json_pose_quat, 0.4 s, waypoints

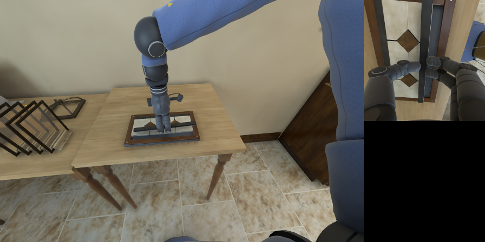R 572 16 55, 1 -3 -100, -100 -1 -1, 10, tips 0 -20 159, 15 13 160, -15 13 161. Base. Head -6 43. Camera 138 -12 484, 73 -8 -68, -11 -99 0
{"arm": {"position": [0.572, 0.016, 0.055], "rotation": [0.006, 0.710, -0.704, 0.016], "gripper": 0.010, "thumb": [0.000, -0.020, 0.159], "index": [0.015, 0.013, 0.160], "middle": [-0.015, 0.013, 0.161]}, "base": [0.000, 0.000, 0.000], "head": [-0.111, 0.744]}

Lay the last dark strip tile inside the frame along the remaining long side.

{"arm": {"position": [0.554, 0.027, 0.043], "rotation": [0.008, 0.708, -0.706, 0.011], "gripper": 0.000, "thumb": [0.000, -0.013, 0.155], "index": [0.015, 0.009, 0.158], "middle": [-0.015, 0.007, 0.158]}}
